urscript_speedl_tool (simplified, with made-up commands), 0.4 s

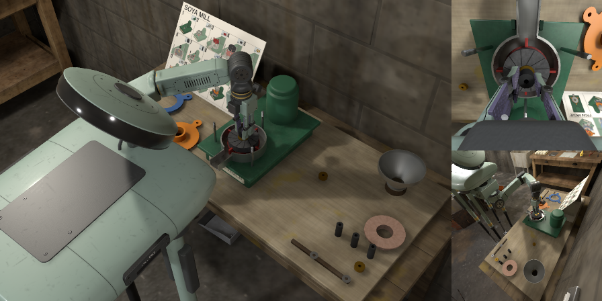R -1 1123 1168, 0 100 0, -73 0 68, 27. Base. Camera 1285, -4 72 69, 100 5 0

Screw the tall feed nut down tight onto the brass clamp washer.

speedl(in_tool([0.001, 0.000, 0.000, 0.01, 0.01, 2.25]), a=5)
rq_move(255)
set_base([0.001, -0.001, -0.001])
